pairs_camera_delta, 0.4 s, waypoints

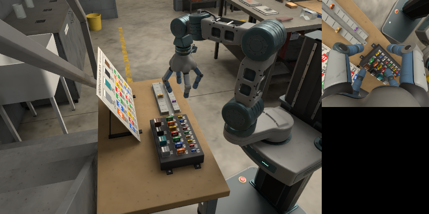R 91 -84 1000, 5 79 62, 20 60 -78, 88, tips 0 -54 157, 54 0 157, 0 53 157, -54 0 157. Base. Camera 745, -5 -78 -62

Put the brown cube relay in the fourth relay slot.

done
